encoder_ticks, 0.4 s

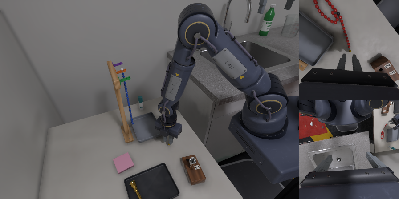R joints -73 22 -27 69 -4 105 46, 308 25 538, 0 0 -100, 0 100 0, 110. L joints 64 28 -5 120 -21 14 84, 181 498 46, 0 0 -100, -73 -68 0, 20. Torso joints 531. Camera -294 658 717, 76 -14 -64, -23 -97 -7
1217,2304,1740,2833,2005,3248,2570,110,2773,2370,1986,3412,1814,2207,3006,20,531

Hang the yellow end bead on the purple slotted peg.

1217,2304,1740,2833,2005,3248,2570,110,2778,2426,1987,3396,1763,2169,2937,20,531
